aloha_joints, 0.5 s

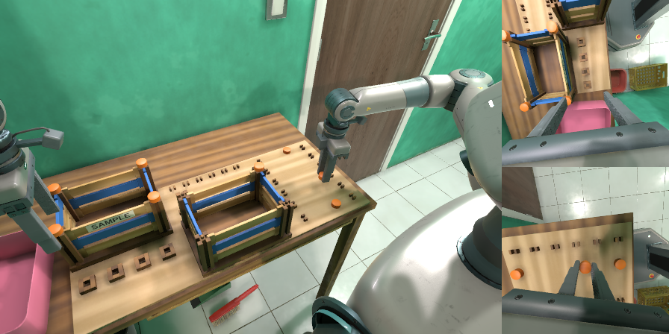R joints 90 54 -95 123 -92 86 0, 500 -265 56, 0 0 -100, -94 35 0, 28. L joints 112 65 -95 100 102 -103 -59, 553 448 238, 0 0 -100, -100 9 0, 90. Torso joints 625. Camera 61 303 713, 62 -40 -68, -54 -84 1
[1.948, 1.135, -1.650, 1.746, 1.776, -1.801, -1.033, 0.71, 1.577, 0.947, -1.653, 2.155, -1.613, 1.501, -0.008, 0.22, 0.625]

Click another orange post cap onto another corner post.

[1.949, 1.135, -1.650, 1.745, 1.776, -1.802, -1.033, 0.71, 1.711, 0.713, -1.572, 2.258, -1.432, 1.573, 0.328, 0.00, 0.625]
